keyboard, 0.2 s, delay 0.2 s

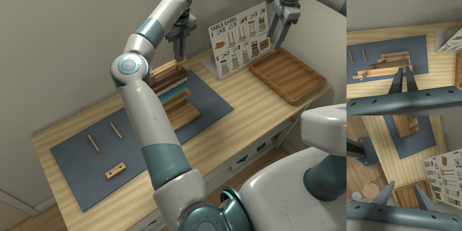R 408 671 836, 0 100 -1, -13 1 99, 69. L 21 713 789, 1 100 2, 79 -2 61, 12. Base. Camera 1061, -1 82 57, 100 1 0

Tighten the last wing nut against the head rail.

L> d1 w1 e18 x12
